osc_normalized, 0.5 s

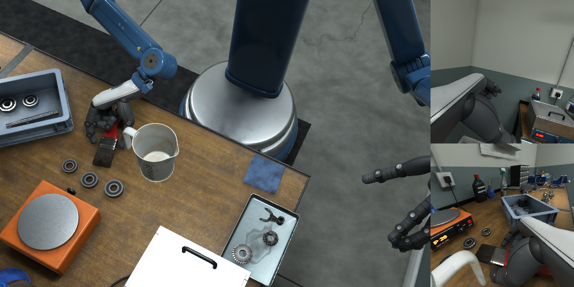R 744 -177 880, 59 19 -78, 31 -95 0, 41, tips 23 24 177, 21 110 178, 9 61 106, -14 57 94, -30 55 85. L 720 552 1163, 56 -57 -60, -82 -50 -29, 136, tips 21 15 175, 30 -148 177, 6 -149 178, -18 -150 173, -40 -147 146. Camera 1229 333 2029, -47 -17 -86, -45 89 7

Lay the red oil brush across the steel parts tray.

[0.000, 0.003, -0.003, 0.000, 0.000, 0.000, 0.54, 0.004, 0.047, 0.000, 0.001, -0.047, 0.000, 0.000, 0.000, 0.000, 0.000, 0.000, 0.000, 0.000, 0.000, 0.000, 0.002, 0.003, -0.002, 0.000, 0.000, 0.000, -1.00, 0.000, 0.000, 0.000, 0.000, 0.000, 0.000, 0.000, 0.000, 0.000, 0.000, 0.000, 0.000, 0.000, 0.000, 0.000]
